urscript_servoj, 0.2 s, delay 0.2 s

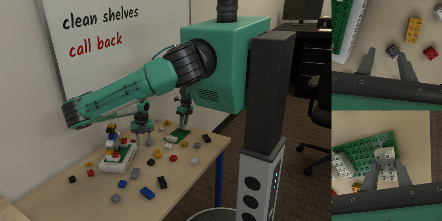R joints 72 50 -125 106 -114 37 -110, 436 -242 48, 1 23 -97, -6 -97 -23, 32. L joints 64 34 -104 110 58 -72 38, 435 108 112, 1 0 -100, -73 -68 0, 44. Torso joints 774. Base. Camera -375 888 817, 58 -69 -43, -79 -62 -6
servoj([1.2635, 0.8660, -2.1733, 1.8423, -1.9979, 0.6393, -1.9168]) # right
rq_move(180) # right
servoj([1.1250, 0.5891, -1.8154, 1.9281, 1.0174, -1.2627, 0.6571]) # left
rq_move(154) # left
set_torso([0.774])
set_base([0.000, 0.000, 0.0000])

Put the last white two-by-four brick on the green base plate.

servoj([1.2425, 0.8589, -2.1604, 1.8138, -1.9494, 0.6420, -2.0700]) # right
rq_move(203) # right
servoj([1.1272, 0.5902, -1.8145, 1.9321, 1.0189, -1.2652, 0.6586]) # left
set_torso([0.772])
set_base([0.000, 0.000, -0.0002])
